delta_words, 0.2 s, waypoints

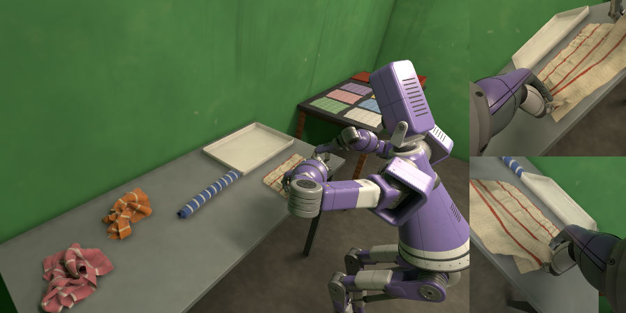R 481 828 1190, 0 100 0, -90 0 44, 12, tips 15 33 124, 21 60 125, 4 60 125, -13 61 122. L 297 811 959, 0 100 0, 56 0 -83, 6, tips 15 -37 124, 21 -58 125, 4 -59 125, -12 -58 121. Base. Camera 1702, 3 56 83, 100 -5 0

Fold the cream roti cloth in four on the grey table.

R right 0 tipaway 0 open 3t500498500i500502500m500502500r500502500 L right 0 tipaway 0 open 8t500506501i500495500m500497500r500495500 B500500500
